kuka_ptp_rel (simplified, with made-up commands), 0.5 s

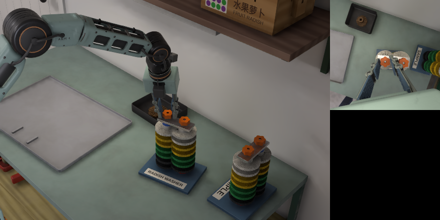R joints 11 40 -4 77 15 50 -56, 674 -107 237, 27 10 -96, 56 -83 7, 33. Torso joints 424. Base. Camera -165 -939 1116, 57 57 -59, 71 -70 0

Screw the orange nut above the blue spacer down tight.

PTP_REL {A1 -11.05, A2 -0.66, A3 -12.58, A4 2.85, A5 2.15, A6 -3.22, A7 41.74}
GRIP(30.9)
